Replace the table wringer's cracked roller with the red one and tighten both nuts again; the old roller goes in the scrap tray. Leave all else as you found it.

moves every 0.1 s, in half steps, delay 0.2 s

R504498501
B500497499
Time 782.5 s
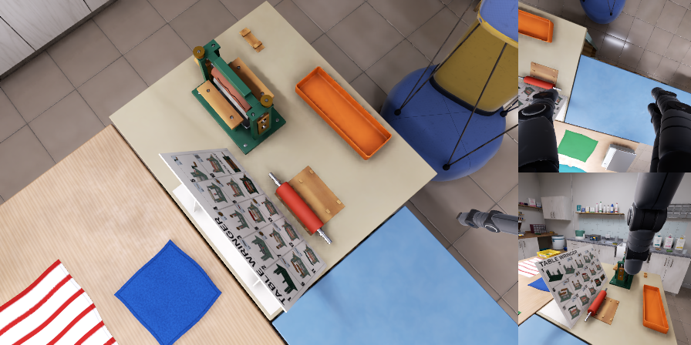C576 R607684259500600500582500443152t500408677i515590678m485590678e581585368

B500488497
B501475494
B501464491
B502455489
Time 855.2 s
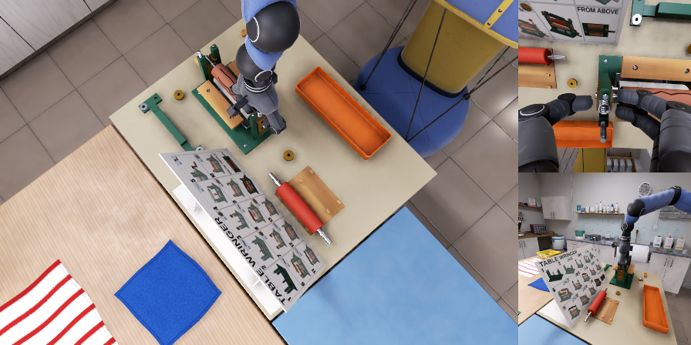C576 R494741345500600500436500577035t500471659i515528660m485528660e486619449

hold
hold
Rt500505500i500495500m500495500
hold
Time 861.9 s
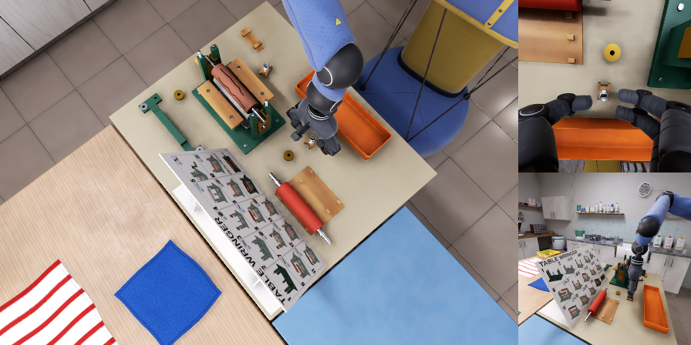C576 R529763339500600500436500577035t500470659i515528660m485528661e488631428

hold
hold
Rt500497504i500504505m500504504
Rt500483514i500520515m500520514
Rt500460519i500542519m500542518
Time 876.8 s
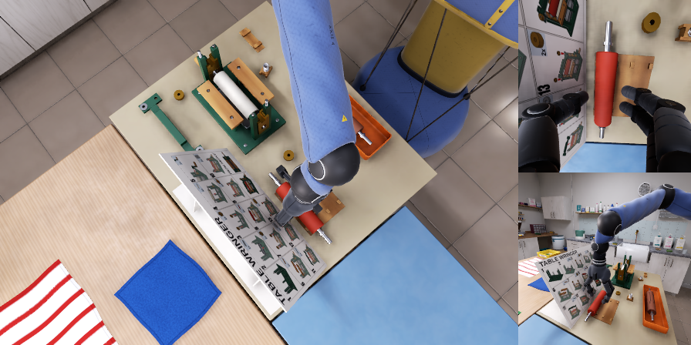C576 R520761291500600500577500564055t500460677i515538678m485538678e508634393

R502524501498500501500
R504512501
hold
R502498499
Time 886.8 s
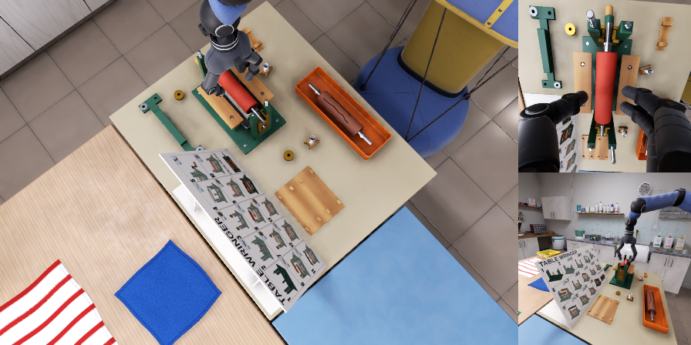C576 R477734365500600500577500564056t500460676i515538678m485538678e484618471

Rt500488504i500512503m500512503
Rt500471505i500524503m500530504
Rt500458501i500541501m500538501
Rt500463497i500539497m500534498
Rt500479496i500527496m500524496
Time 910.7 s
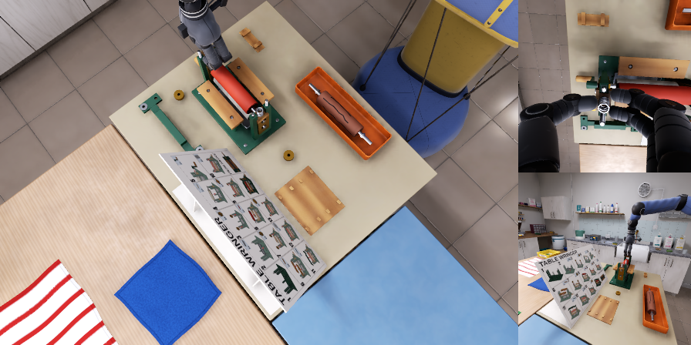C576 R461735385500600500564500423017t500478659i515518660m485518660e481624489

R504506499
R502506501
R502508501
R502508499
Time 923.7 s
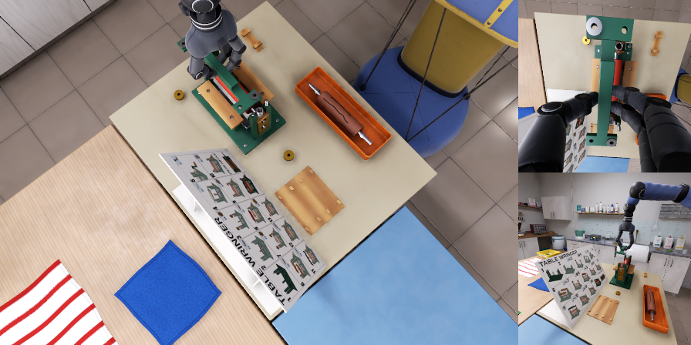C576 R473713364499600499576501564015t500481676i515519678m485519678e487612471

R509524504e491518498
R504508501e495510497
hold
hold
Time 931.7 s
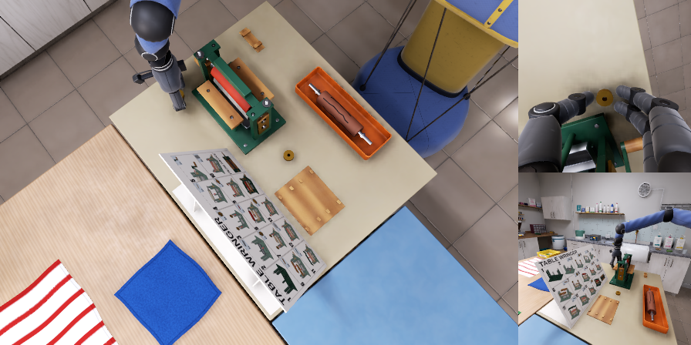C576 R434771375500600500471500596035t500470676i515528678m485528678e473647470

Rt500505500i500496500m500495500
Rt500505500i500496500m500495500
Rt500505500i500496500m500495500
Rt500501500i500496500m500495500
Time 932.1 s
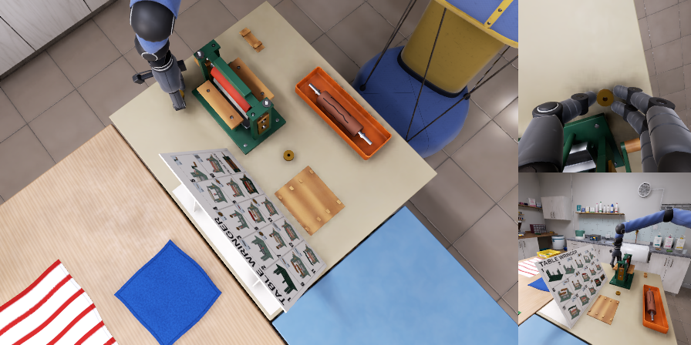C576 R434771374500600500471500596026t500475677i515524678m485523678e473647470

R502500501i500501500m500499500
Rt500506498i500497499m500496498
Rt500512496i500494498m500493497
Rt500515494i500490496m500490496
Rt500514495
Ri500491497m500489496
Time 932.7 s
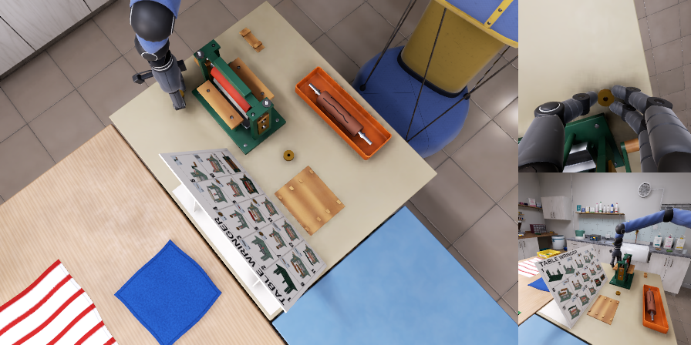C576 R434771374500600500471500596020t500478676i515521678m485520678e473647470

hold
hold
R504486501
R504468501
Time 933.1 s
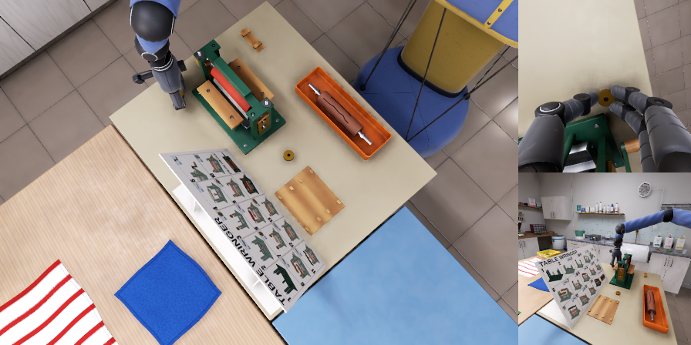C576 R434771374500600500471500596018t500479676i515520677m485519678e473647470

R502440499500490500500
R502414501500478500500
R504384499500468500500e516442500
R506366500502462499500e522432498
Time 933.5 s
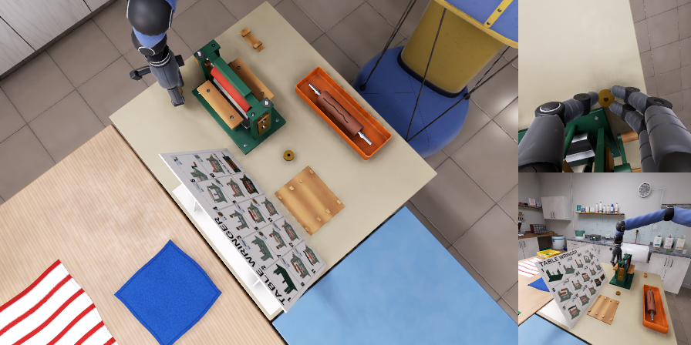C576 R434766375500600500469500595018t500479676i515520677m485519678e473645471

R513354501502460499500e527426499
R523358506502458499500e528430505
R548372516502458499500e526436520
R575394523502458499500e524446533
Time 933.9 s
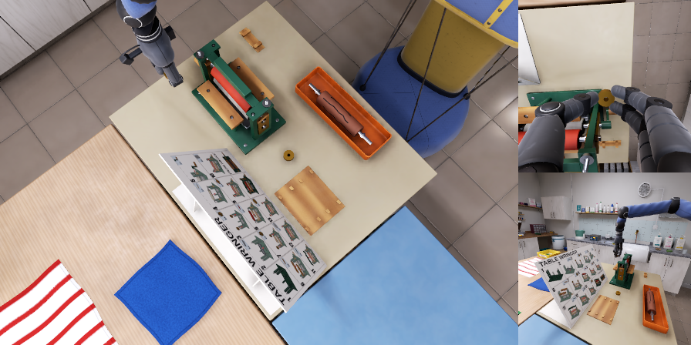C576 R436736375500600499442501582018t500479676i515520677m485519678e478631474

R591432528502460499500
R591470526502464499500
R564504519501478498500
R531518508501490498500
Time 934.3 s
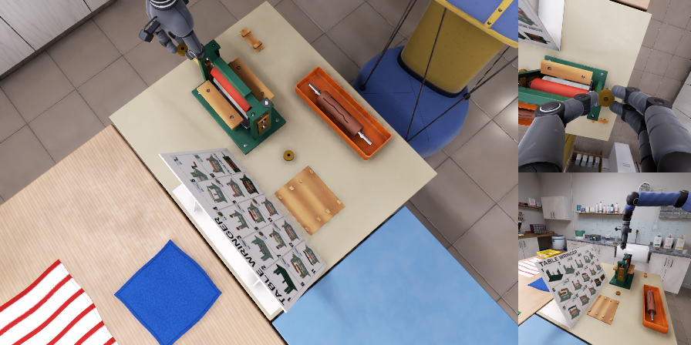C576 R449718379499600499423500563018t500479676i515520677m485519678e483619483

R511516501
hold
hold
hold
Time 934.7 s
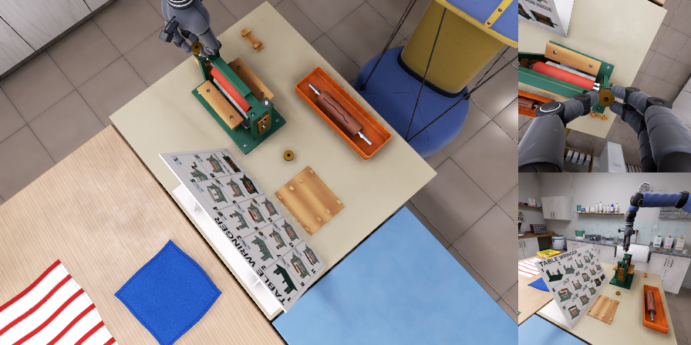C576 R457721381500600500416500555018t500479676i515520677m485519678e483620486

hold
R502498501
R502500501
R504504501
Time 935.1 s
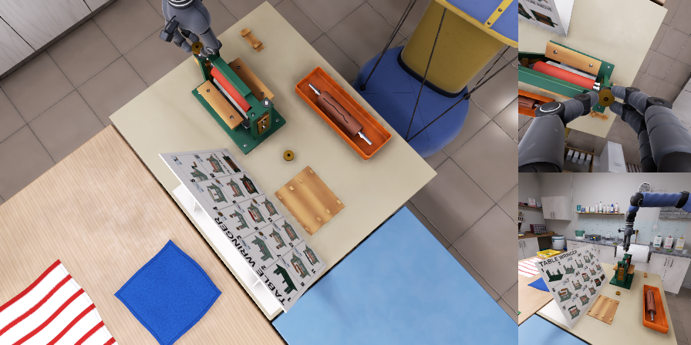C576 R457720382500600500416500555018t500479676i515520677m485519678e483620486

R504506501
R504506501
R504506501
R504508501
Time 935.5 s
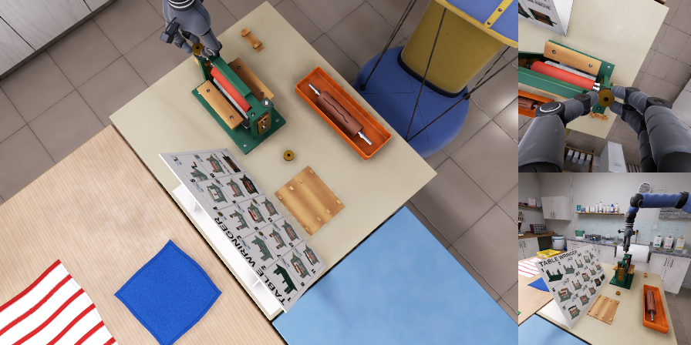C576 R457722382500600500416500555018t500479676i515520677m485519678e483620486

R502508501
R502506499
R504502499
hold
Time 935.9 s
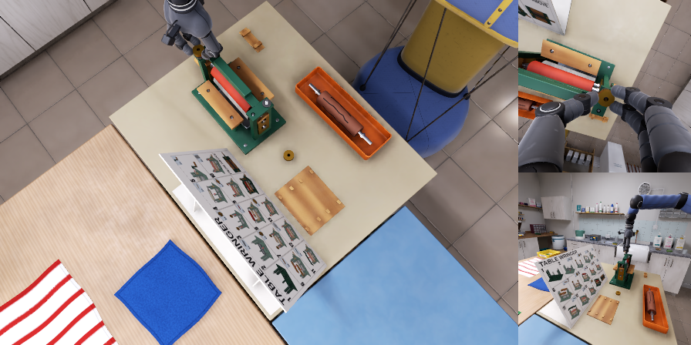C576 R457724382500600500416500555018t500479676i515520677m485519678e482621486

hold
R502498499500540500500e497506497
R502498499500580500500
R502498499500598500500
R502498499500600500500e492520500
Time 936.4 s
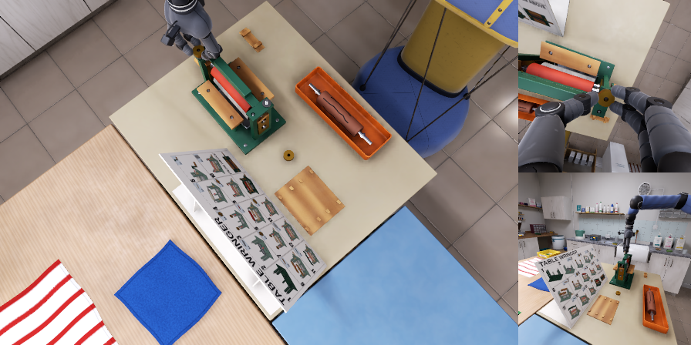C576 R457725382500600500423500563018t500479676i515520677m485520678e482622486

R500498500500600500500
R502498499501598502500
R502498501501580502500e494514500
R502498501500544500500
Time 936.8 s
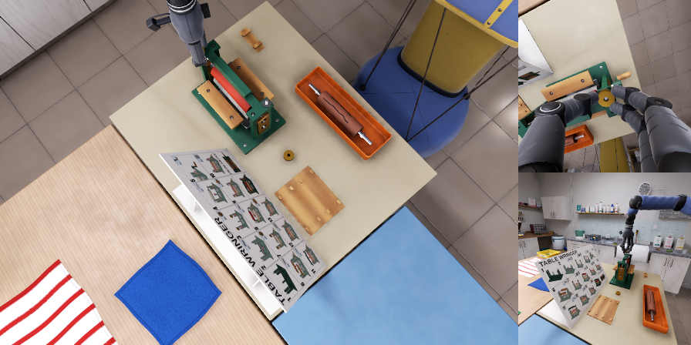C576 R456725381500600500484500599018t500479676i515520677m485520678e481625486

hold
hold
Rt500510497i500493498m500491498
Rt500504499i500497499m500497499
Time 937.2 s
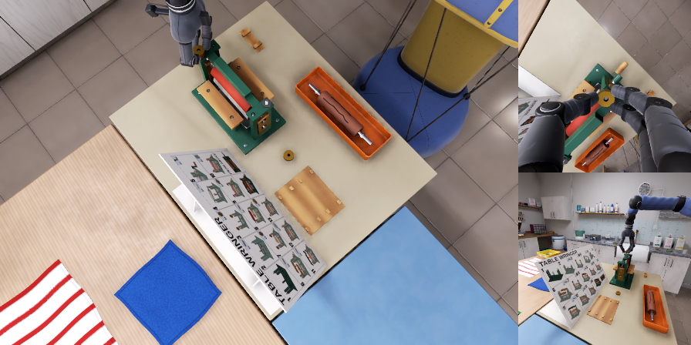C576 R456725382500600500521500598018t500479676i515520677m485519678e480626487

Rt500499500i500501500m500501500
Rt500498500i500502500m500502500
Rt500497500i500503500m500503500
Rt500496500i500504500m500504500
R504498499t500495500i500505500m500505500
Rt500497500m500504500
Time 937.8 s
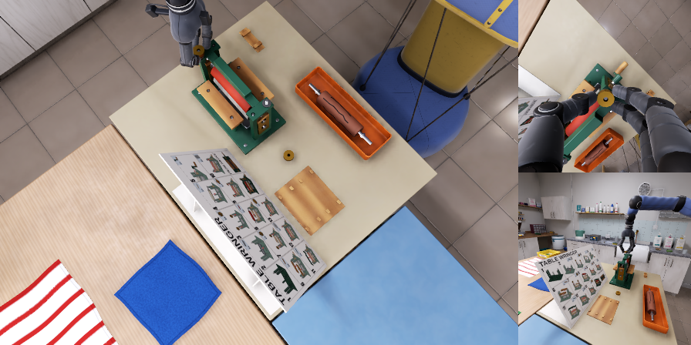C576 R456725382500600500521500598025t500475677i515523677m485522678e480626487

Rm500503500
hold
R505496503i500501501
R525494516e507486517
R545492529e513476532
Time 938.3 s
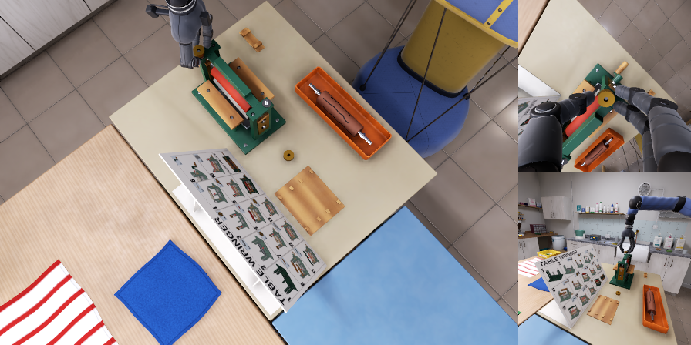C576 R456725381500600500521500598033t500472677i515527677m485527678e480626486

R524490525
R481494514
R453498511
R447500517t500508498
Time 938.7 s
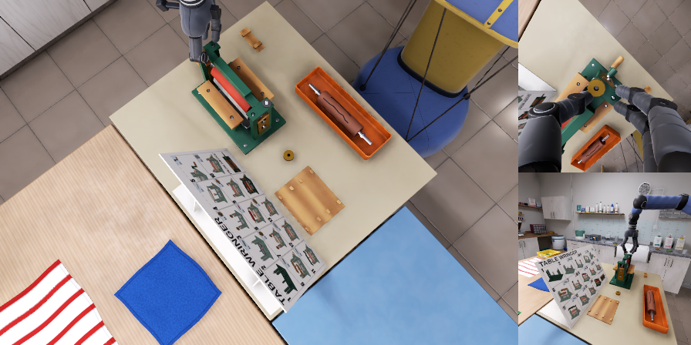C576 R461724385500600500520500598037t500468678i515528678m485527678e482623491

R457500489t500510498
R475498449t500510498e499492436
R510496441t500502499
R542498465t500498500
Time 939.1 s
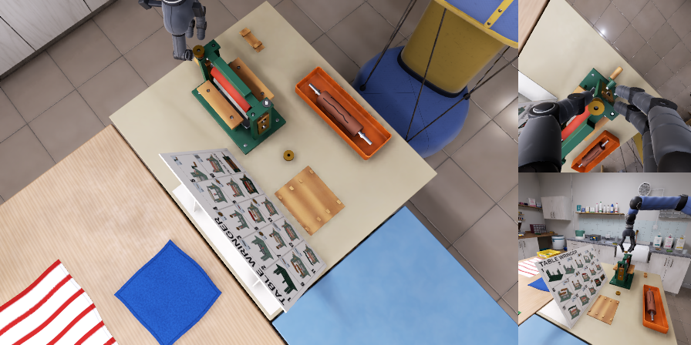C576 R451724386501600500521500598034t500471677i515528678m485527678e481624489

R560498483m500490499
R560498491m500487498
R548496522i500493498m500491498
R526496557i500488497m500498499e498516565
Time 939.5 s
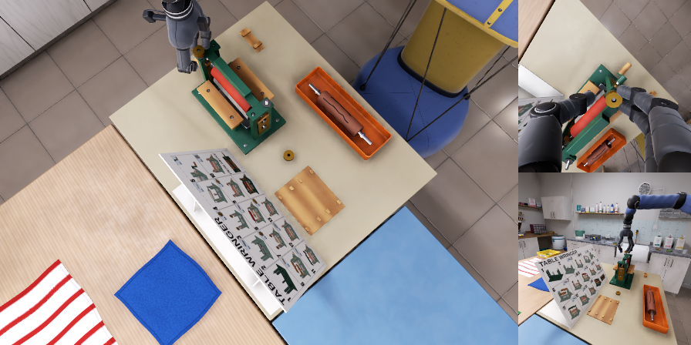C576 R456724378500600501521499598039t500472676i515534680m485532679e482622482

R492496554m500502500e499512554
R466498526i500499500
R451498512t500501500
R448502515t500506499
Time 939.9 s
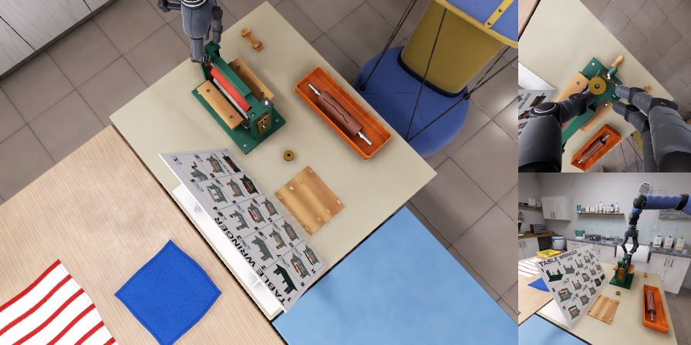C576 R462724385500600500520500598033t500470677i515526677m485526677e482623491

R457500489t500509498
R475496449t500509498
R510494441t500502499e502490439
R542498463t500499500e503492472
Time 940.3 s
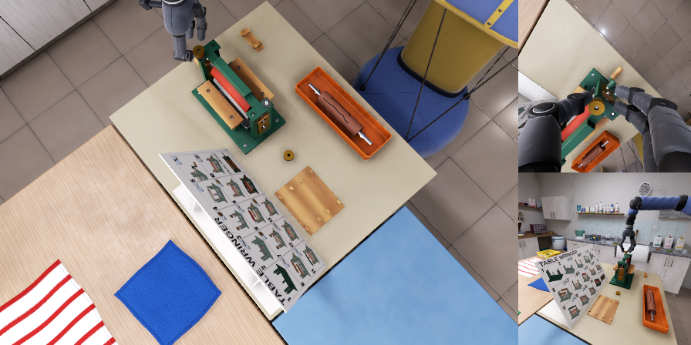C576 R451725385501600500521500598034t500470677i515527678m485527678e481624489

R559496481t500498501m500490499
R560496491m500486498
R550496521m500490498
R528496556i500488498m500498500
